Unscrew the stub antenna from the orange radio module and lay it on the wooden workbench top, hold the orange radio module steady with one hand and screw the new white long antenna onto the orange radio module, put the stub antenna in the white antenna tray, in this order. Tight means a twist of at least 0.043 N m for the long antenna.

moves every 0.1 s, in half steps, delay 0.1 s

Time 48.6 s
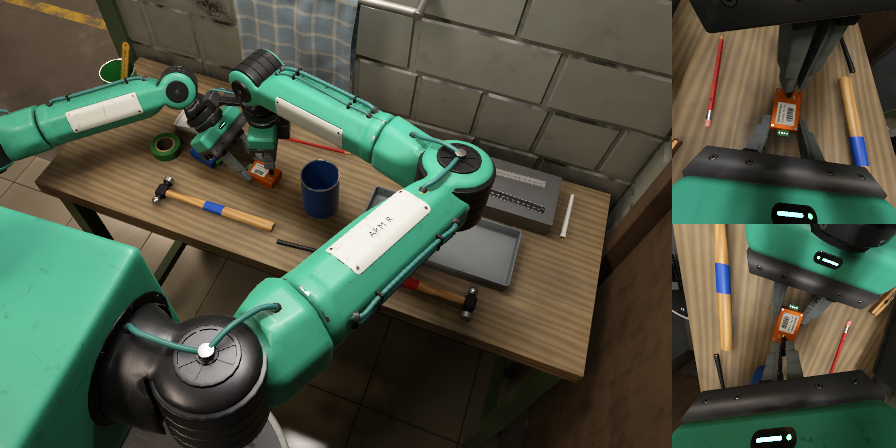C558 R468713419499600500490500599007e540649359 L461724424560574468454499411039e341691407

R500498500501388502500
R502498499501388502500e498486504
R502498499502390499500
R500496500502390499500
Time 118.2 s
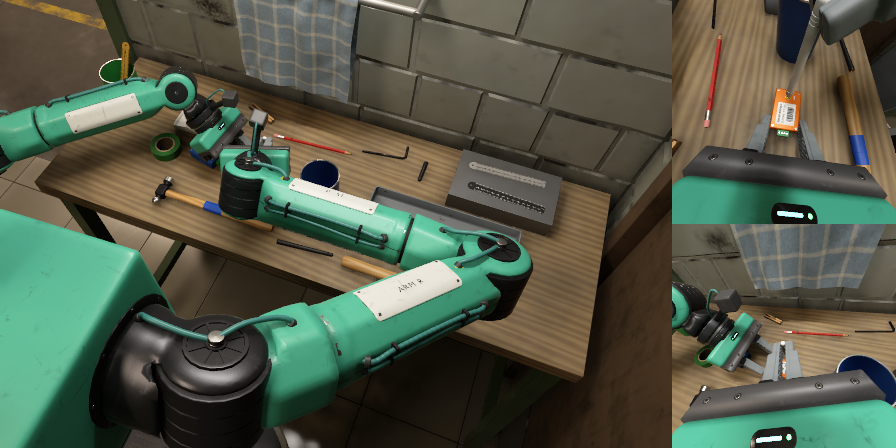C558 R467696418501551586600500499006e553669336 L461724423560573468453500412039e340692407

hold
R498502501
R500502500
R503502500
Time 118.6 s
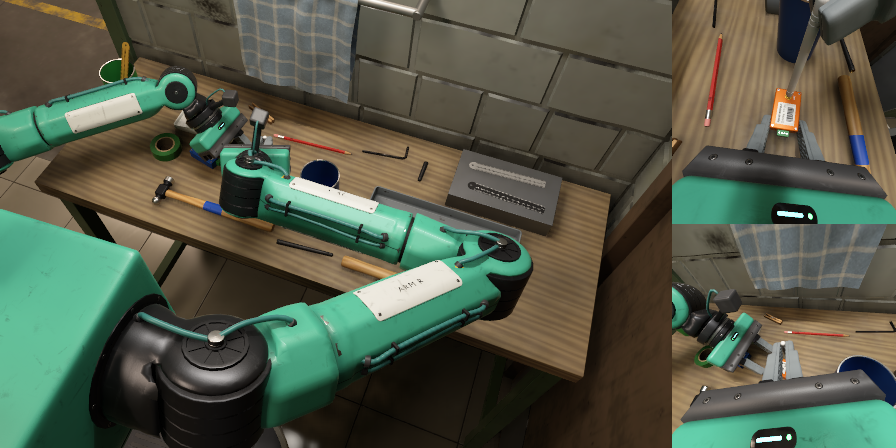C558 R467696418501551586600500499006e553669336 L460724423560574468454500411039e340692407

R502502499
R502502499
R502502496
R501502494
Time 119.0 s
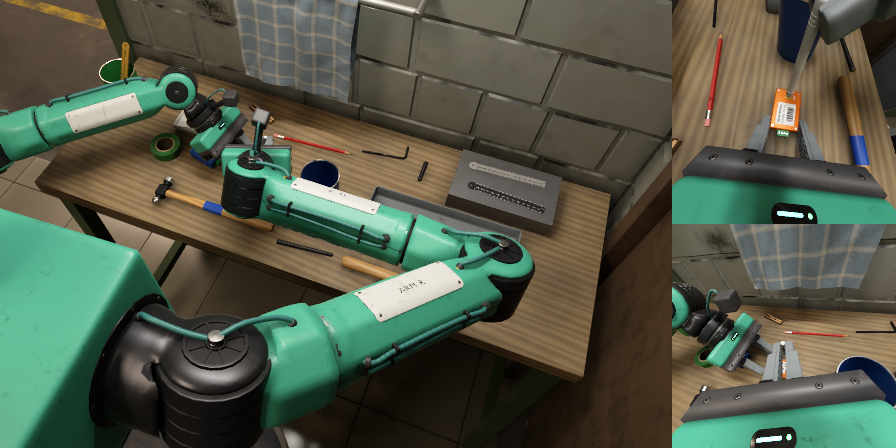C558 R468696418500551586600500500006e554669335 L461724423560574469454500411039e340692407

hold
R499504498
R499504498500504500500
hold
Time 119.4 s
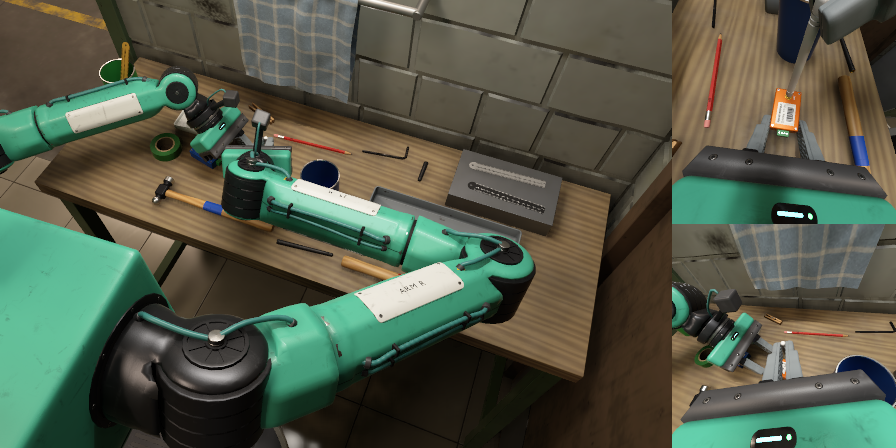C558 R468696418501550586600500499006e553669335 L461724423560574468453500411039e341692407

R497502497497500500500
R497502500497494500500
hold
R497502497
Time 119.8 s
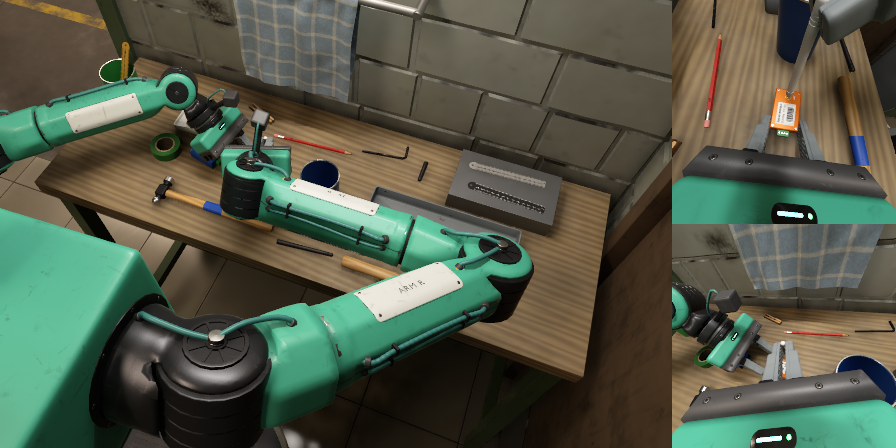C558 R468696418500551586600500500006e554669335 L461724423560574468453500412039e340692407

R497502497500504500500
R499504498500506500500
hold
R497502500497496500500
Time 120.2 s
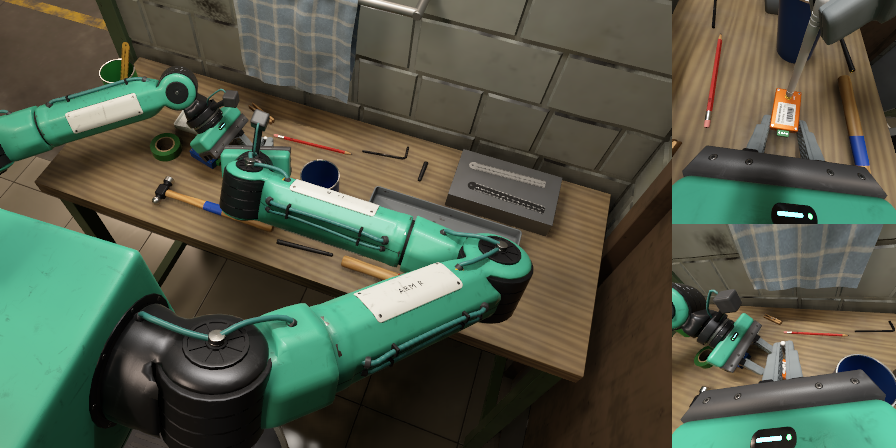C558 R468696418502550586600500498006e553670335 L461724423560574469453500412039e340692407

R497502500497492500500
R499502498
R500502497500504500500
R500502497499508498500
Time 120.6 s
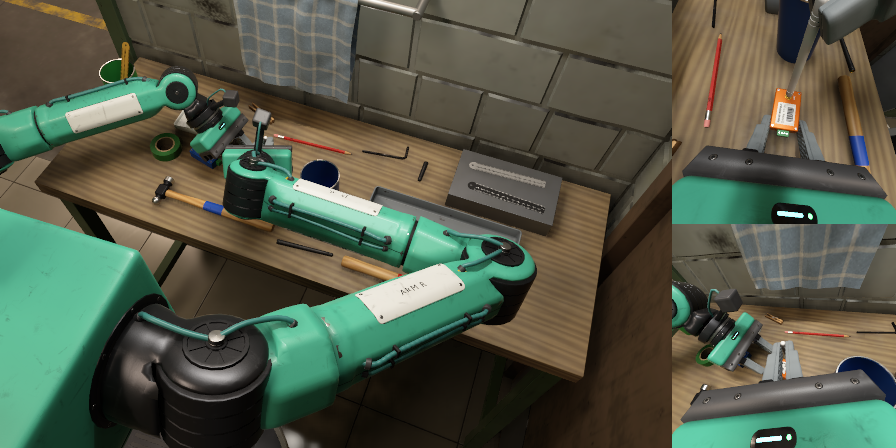C558 R468696418499551586600501501006e554669334 L461724423560574468453500412039e340692407

R499502498499504498500
hold
hold
R499498498500500500500
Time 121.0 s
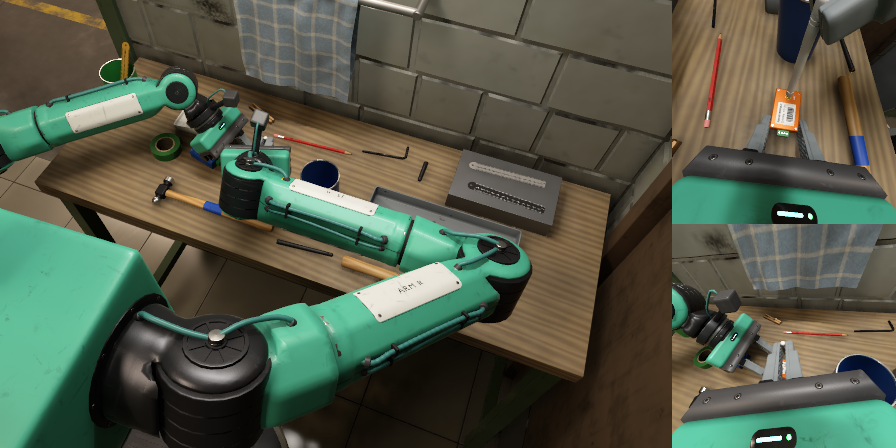C558 R468696418502550586600500498006e553670335 L461724423560574468453500412039e340692407

hold
hold
hold
R499498498500500500514
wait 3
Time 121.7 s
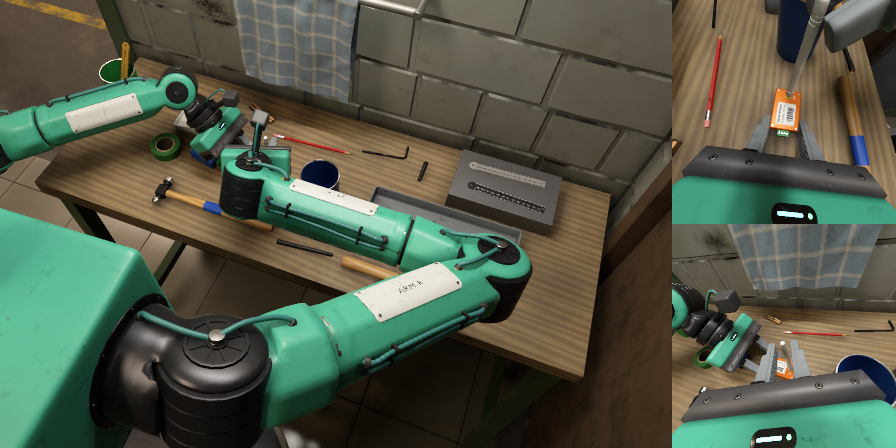C558 R468696418502551586600500498020e553670335 L461724423560574468453500412039e340692407

R499500498497500500500
R499502498490498500500
R499504498483498501500
R500506500474498500500
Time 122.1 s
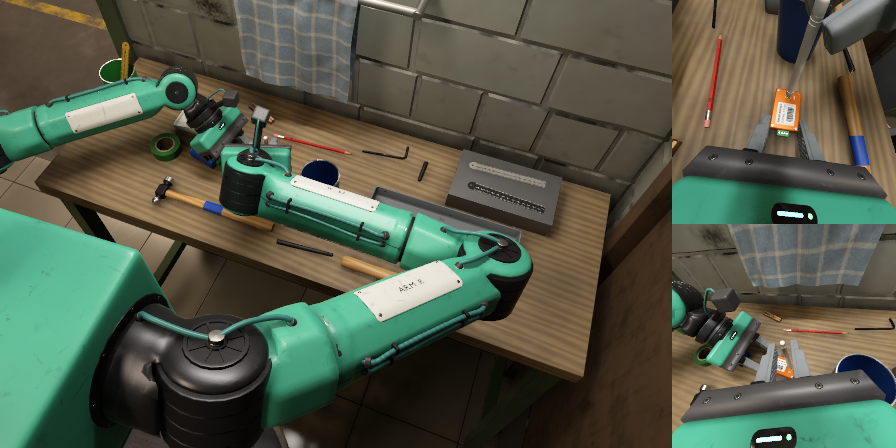C558 R468696418501556583600501499020e553668336 L461724423560574468453500412039e340692407

R498506501469498500500
R497504500466500500500
R499504498464500501500e491466530
R499504498464500501500
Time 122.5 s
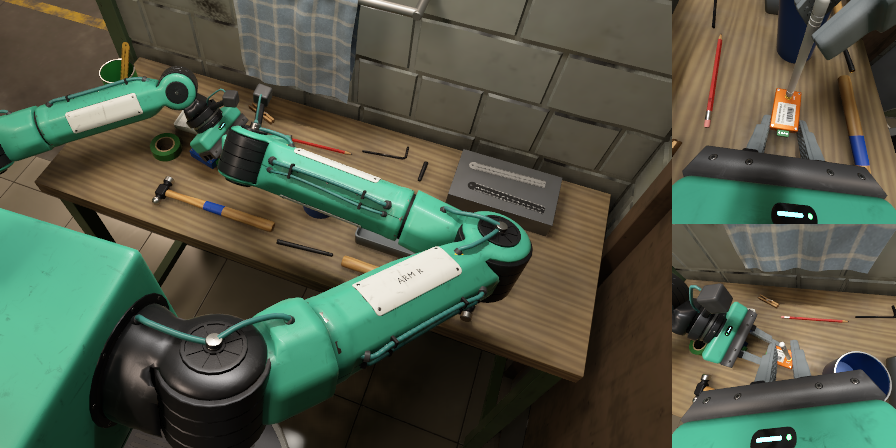C558 R468698418500573569600500499020e552664340 L461724423560574468453500412039e340692407

R499504498464500501500
R499506498464500501500
R500506500464500501500
R500508500464500501500
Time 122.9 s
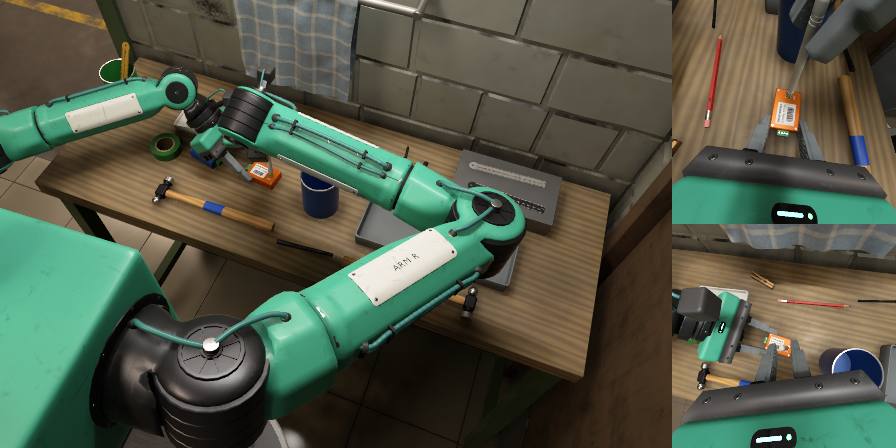C558 R468700419500590544600501499020e549658348 L461724423560574468453500412039e340692407

R499510498466500500500
R499508498466500500500
R499508498466500500500
R500510500466500500500
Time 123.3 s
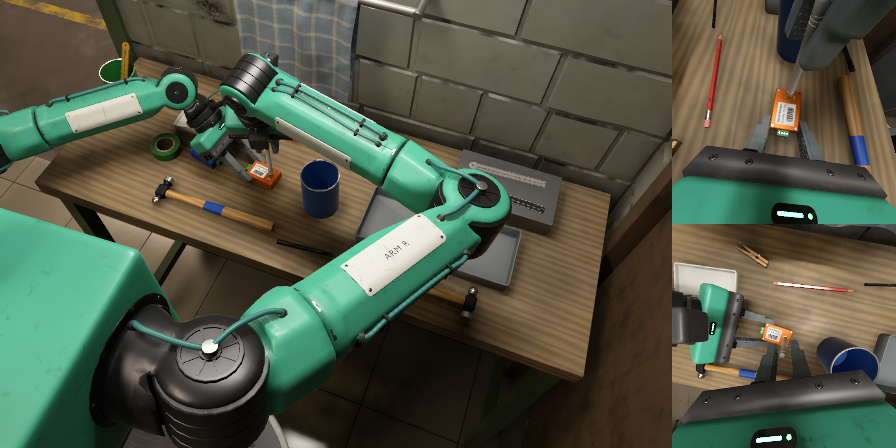C558 R468702419500597522600500500020e545657352 L461724423560574468453500412039e340692407

R499510498469500500500
R499506498474500500500
R499502498484484500500
R499500498494444499500e495486509
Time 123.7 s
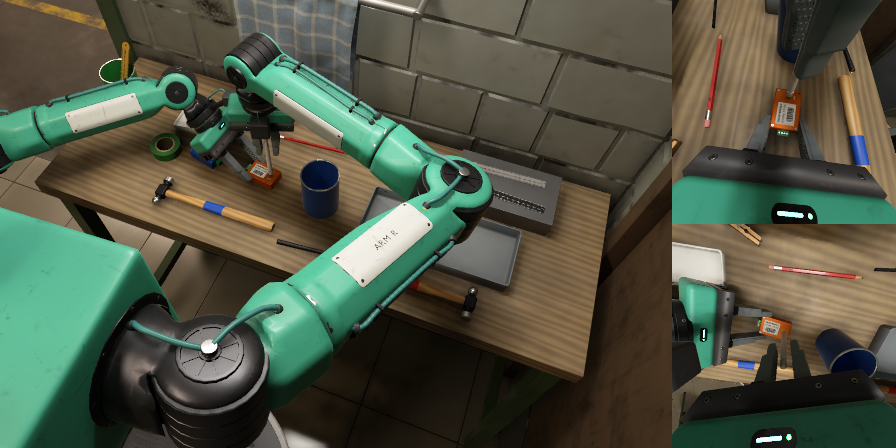C558 R468704419500600500600500504020e539656358 L461724423560574468453500412039e340692407

R500498497498408501500
R502498499500394500500
R500498500500394500500
R499498498500394500500
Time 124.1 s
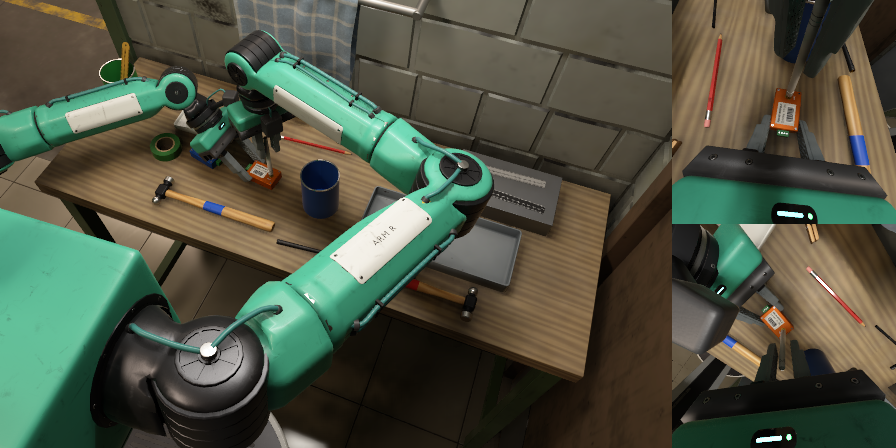C558 R468704419500600499571500570020e539654359 L461724423560574468453500412039e340692407

R499498498500392500500e500486503
R500498497500392503500
R500498497500394503500
R500500497500394500500
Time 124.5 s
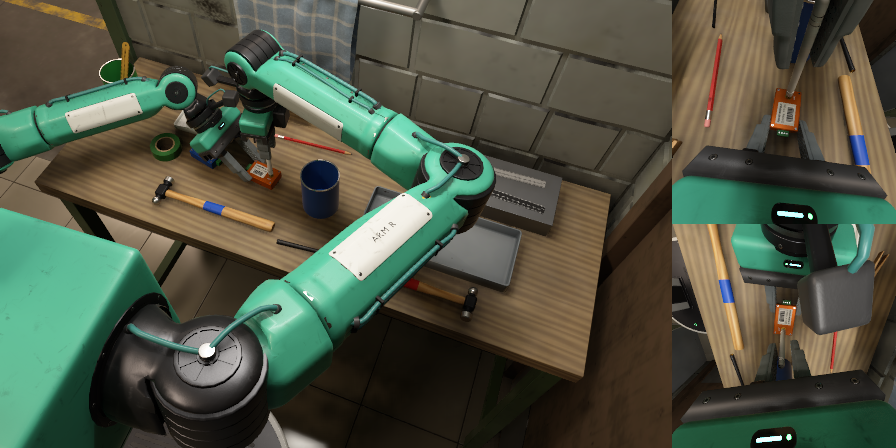C558 R468704419499600499499501600020e540651359 L461724423560574468453500412039e340692407

R499498498500394500500e498486504
R499498498501394502500
R499498498501392502500
R499498498500392500500
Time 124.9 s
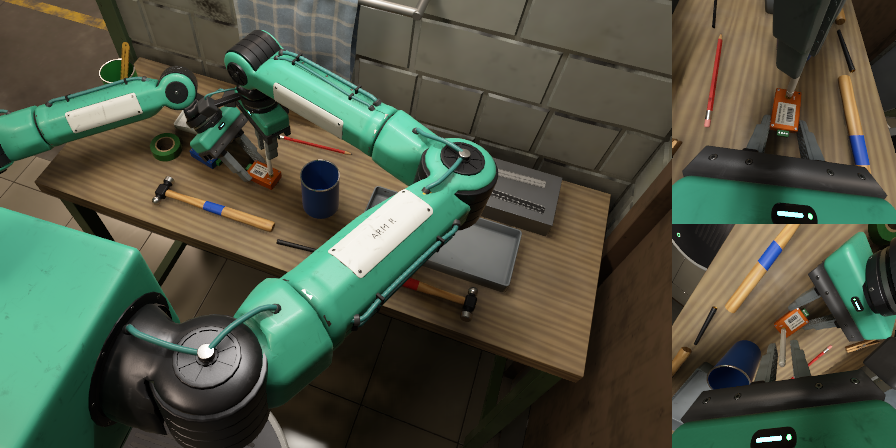C558 R468704419500600500435500576020e540649359 L461724423560574468453500412039e340691407

R499498498498394501500
R499498498498394501500e498488504
R500498497501394502500
R499496498501394502500
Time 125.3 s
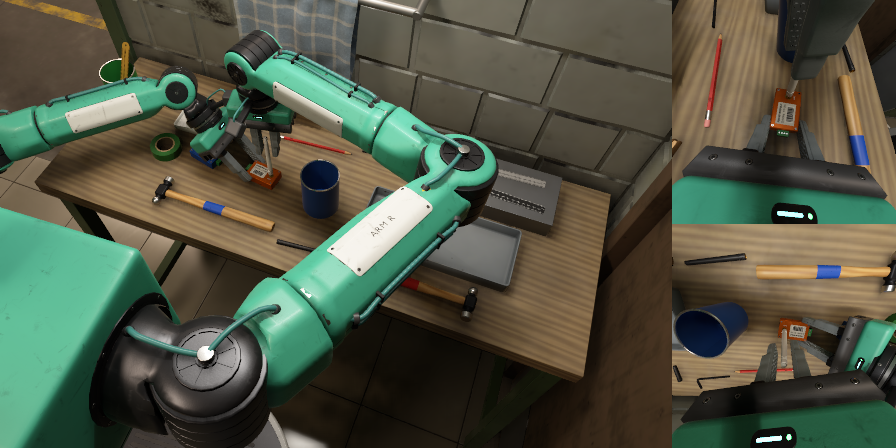C558 R468704419500600499400500506020e540648360 L461724423560574468453500412039e340692407

R500500497500406500500
R499498498500442500500
R499498498500474500500
hold
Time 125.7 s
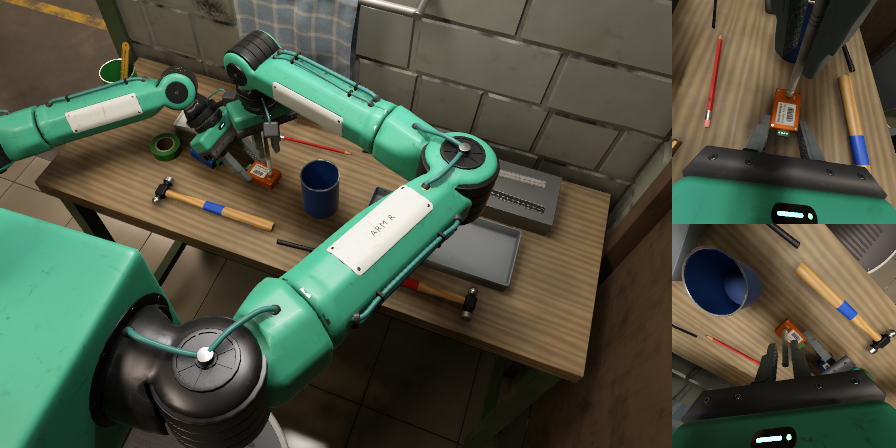C558 R468704419500600500412500452020e540647360 L461724423560574468453500412039e340692407

hold
hold
R500496497501500502500
R500494497501496502496
R499496498501478502500
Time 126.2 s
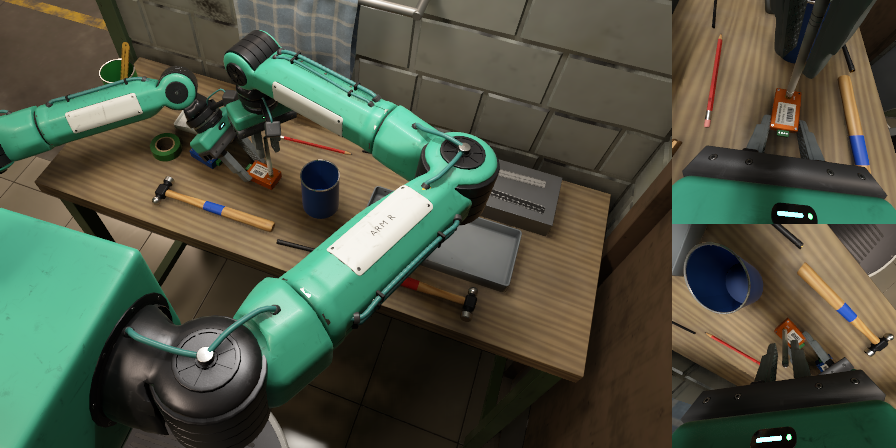C558 R468704419500600500413500450020e540647359 L461724423560574468453500412039e340692407

R499498498500460500500e498490504
R499498498500470500500
R499496498500488500500
hold
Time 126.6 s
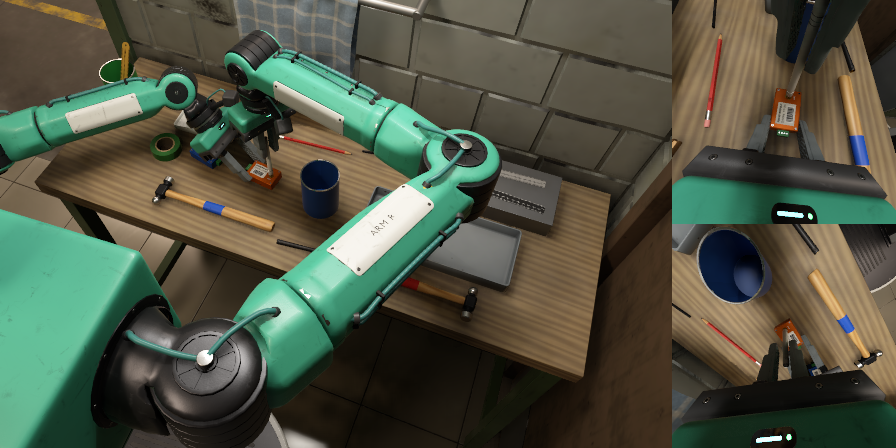C558 R468703419500600500425500434016e541645359 L461724423560574468453500412039e340692407

R500498497500500500484
hold
hold
hold
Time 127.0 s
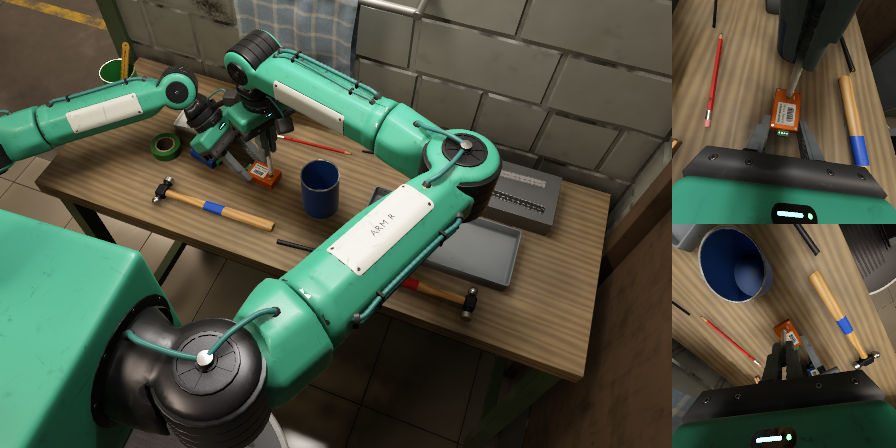C558 R468703419499600500426500433007e541645359 L461724423560574468454500411039e340692407

R500500500500508500500
R500500500500546500500
R500500500500588500500
R500500500500608500500
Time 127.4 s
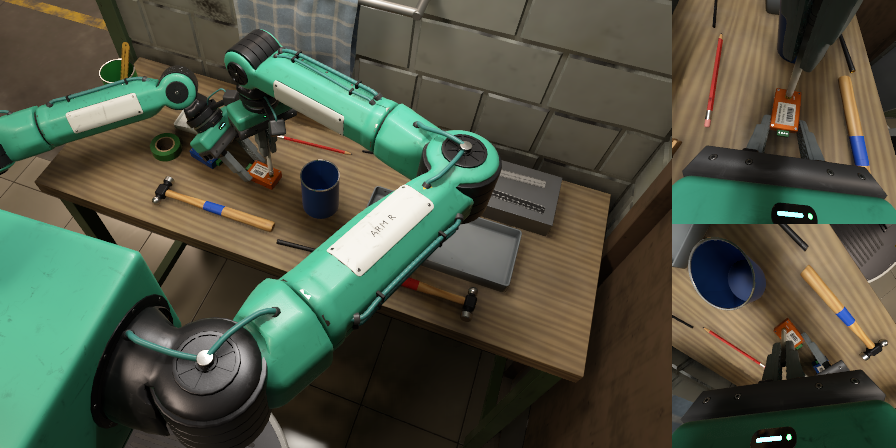C558 R468703419499600500412499452006e541646359 L461724423560574468454500411039e340692407

R500500500502612499500
R499500498500612497500e497508500
R499500498499612498500
R502500499500612500500
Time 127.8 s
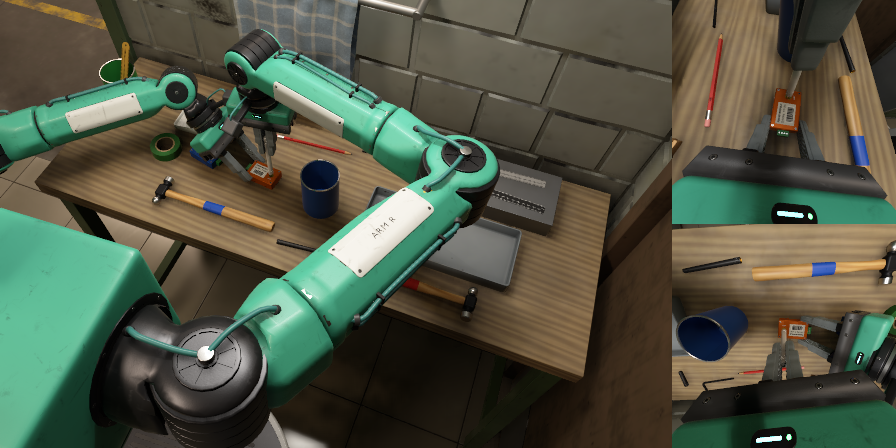C558 R468703419499600500405499533006e540648359 L461724423560574468454500411039e340692407

R502500499500612497500e498508501
R502500499500612497500
R500500500499612498500
R500500500499612498500e497506503
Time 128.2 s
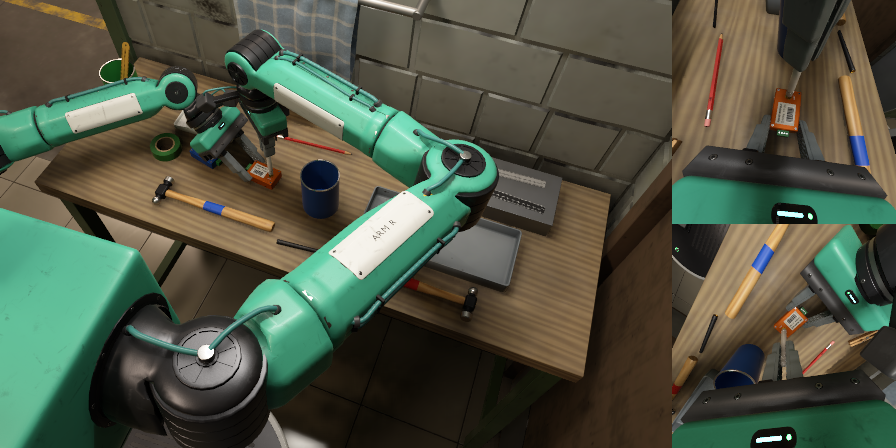C558 R468703419499600500461500592006e540650359 L461724423560573468454500411039e340692407

R499500498500610497500
R499500498500610497500
R500500500499612498500
R502500499499612498500
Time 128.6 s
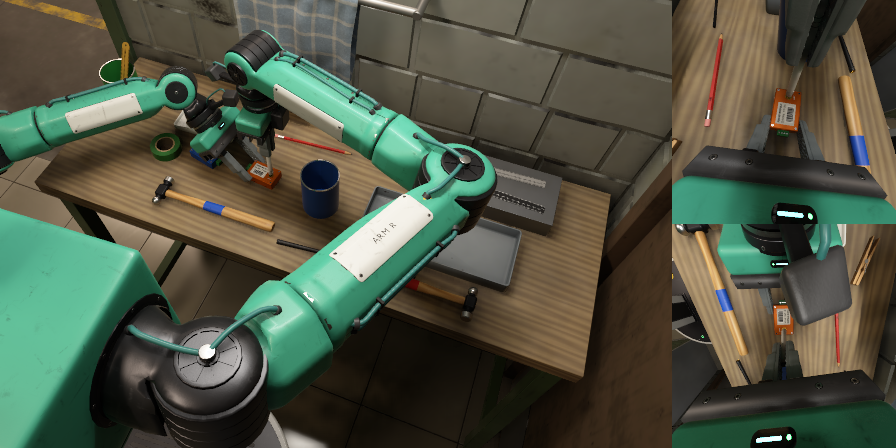C558 R468703419499600500542500591006e540651359 L461724423560573468454500411039e340692407

R502500499499612498500
R499500498499612498500e496510501
R499500498499612498500
R499500498499610498500
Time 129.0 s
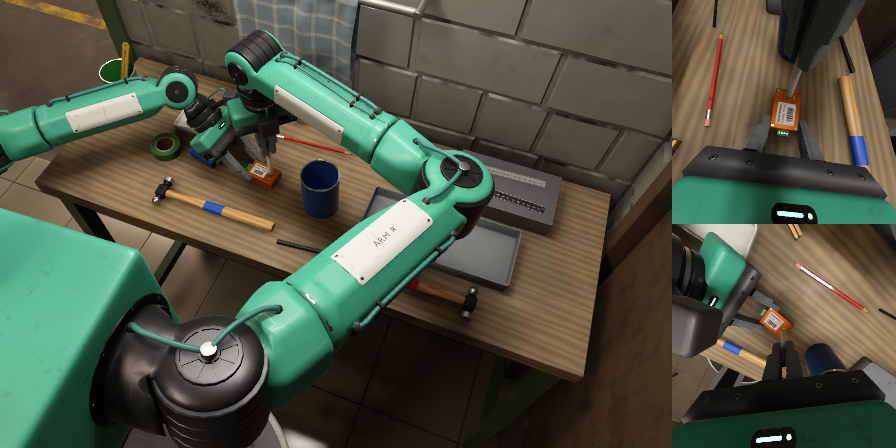C558 R468703419499600500596501529006e540654358 L461724423560573468454499411039e340692407

R500500500499610498500
R502500499499612498500e496512501
R502500499500612500500
R502500499500612500500
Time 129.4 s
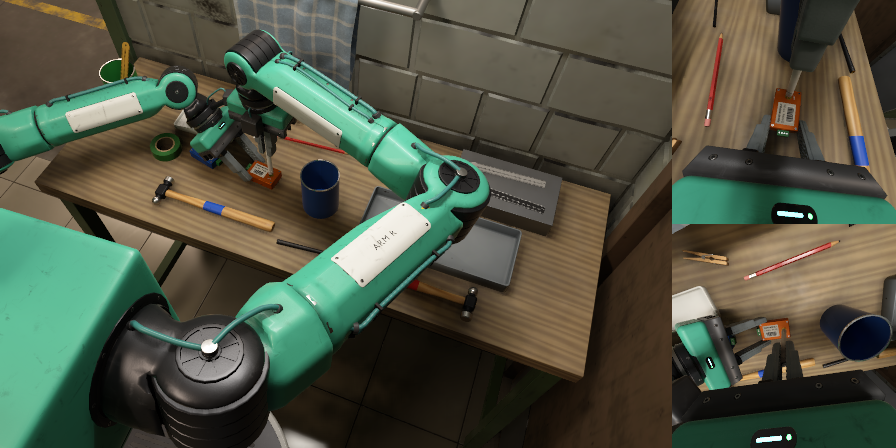C558 R468703419499600500586501449006e539657358 L461724423560574468454499411039e340692407

R500500500499612498500
R500500500499610498500e494512502
R502500499500610500500
R500500497500612500500
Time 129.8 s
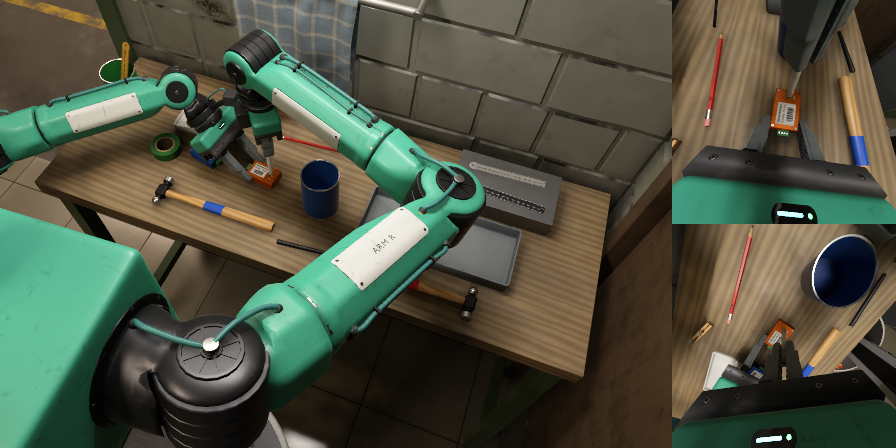C558 R468703419499600500510500400006e538661358 L461724423560574468454499411039e341692407

R500500497500604500500
R500500500500566500500
hold
hold
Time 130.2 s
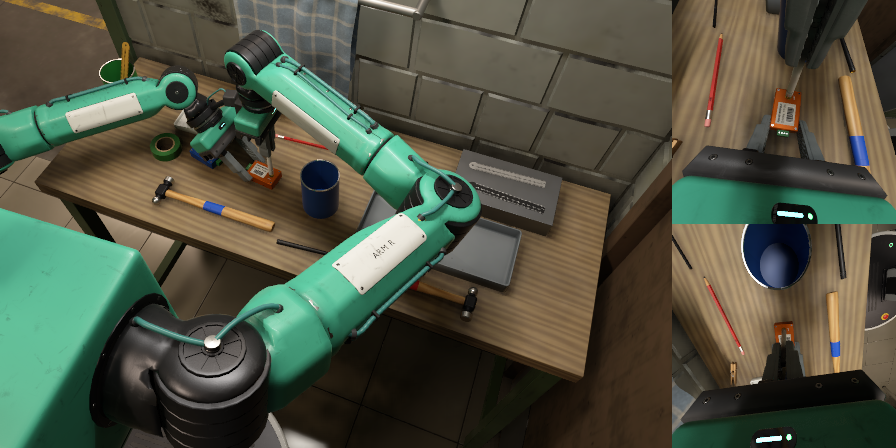C558 R468703419499600500460500408006e537664358 L461724423560574468454499411039e340692407

hold
R499498498500500500500
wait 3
R499498498500500500500
hold
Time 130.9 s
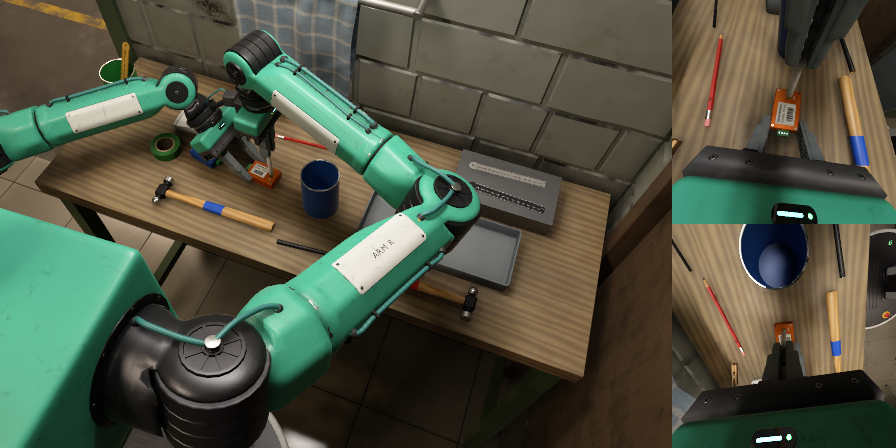C558 R468703419500600500460500408006e537664358 L461724423560574468454499411039e340692407

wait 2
R500498497500500500515
R500498497500500500509
hold
R499498498
R499498498500488500500
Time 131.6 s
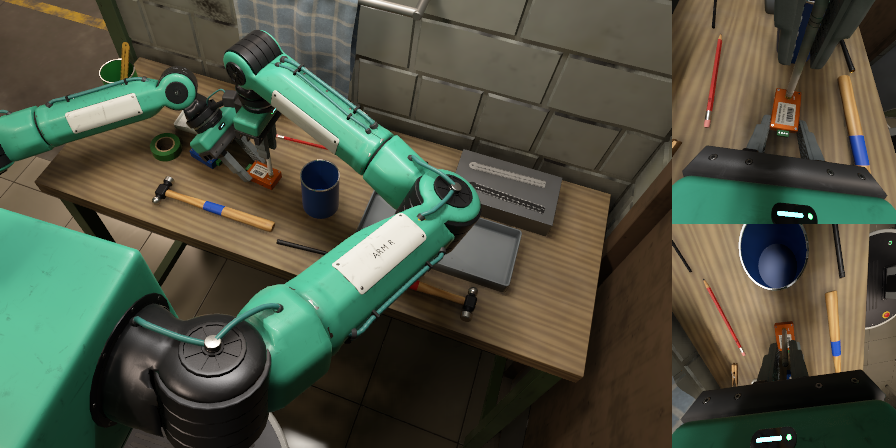C558 R468703419500600500460500408015e537664358 L461724423560574468453500412039e340692407

R499500498501448502500
R500500500501410502500
R502498499500392500500
R500498497500388500500e504478505
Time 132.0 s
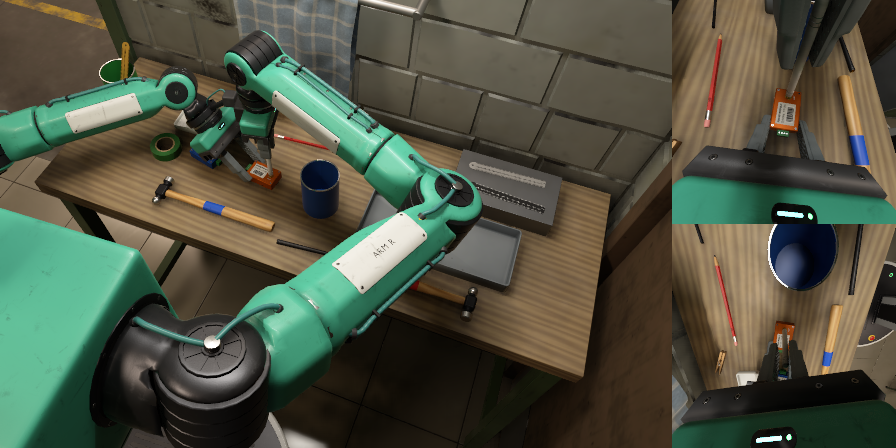C558 R468704419499600500505500400015e538662358 L461724423560574468453500412039e340692407

R499498498498390501500
R499498498498390501500
R500498497500390500500
R502498499501390502500e504480502
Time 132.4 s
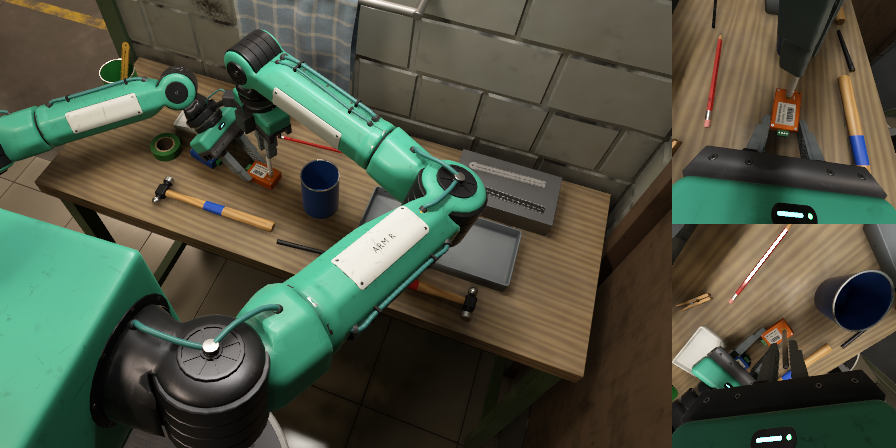C558 R468704419500600499577500437015e539659358 L461724423560574468453500412039e340692407

R499498498501390502500
R499498498500388500500
R499498498500388500500
R499498498500390500500
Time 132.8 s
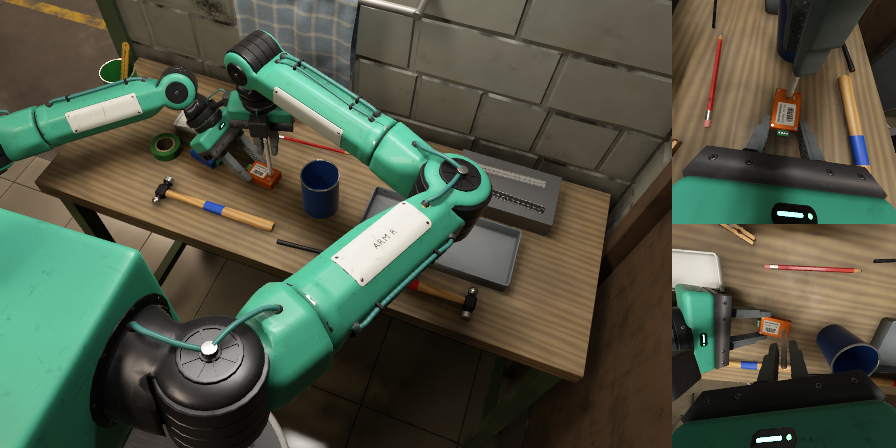C558 R468704419500600500600500504015e539656358 L461724423560574468453500412039e340692407

R500498497500390500500e501488502
R500498497500390500500
R499498498500390500500
R499498498500390503500e500488503
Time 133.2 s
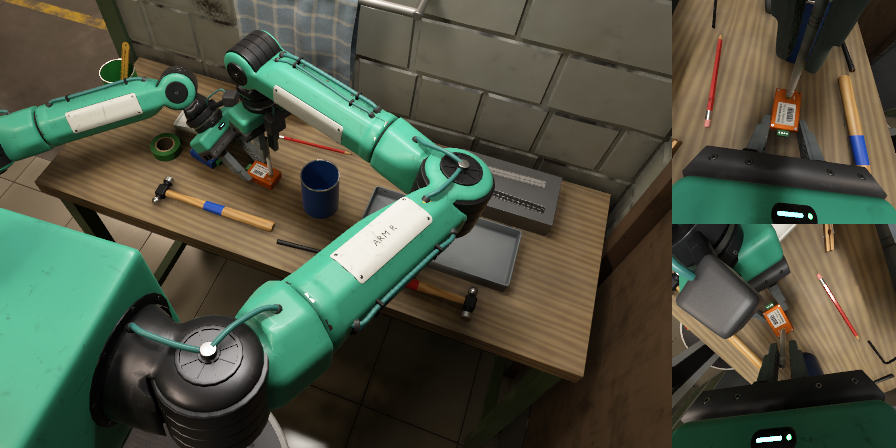C558 R468704419500600500565500576015e540653359 L461724423560574468453500412039e340692407

R499498498500388503500
R500498497500388500500
R499498498502390499500
R499498498501390502500e500488503
